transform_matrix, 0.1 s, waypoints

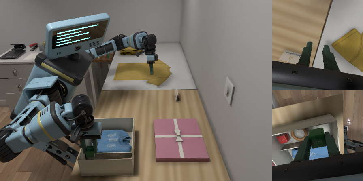R 330 -513 927, 0 -1 -100, -100 -3 0, 33. L 590 182 940, 7 -10 -99, 0 100 -10, 26. Base. Camera 569 -1177 1581, -6 87 -50, 100 4 -4
right matrix: 0.027 -1.000 0.001 0.330 -1.000 -0.027 -0.008 -0.513 0.008 -0.001 -1.000 0.927; gripper: 0.033
left matrix: -0.998 -0.005 0.067 0.590 -0.012 0.995 -0.099 0.182 -0.067 -0.100 -0.993 0.940; gripper: 0.026
base: 0.000 0.000 0.000

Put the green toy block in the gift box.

right matrix: 0.017 -1.000 0.000 0.330 -1.000 -0.017 -0.004 -0.508 0.004 0.000 -1.000 0.917; gripper: 0.029
left matrix: -0.997 -0.004 0.078 0.589 -0.012 0.995 -0.104 0.181 -0.077 -0.105 -0.992 0.940
base: -0.001 0.000 0.001
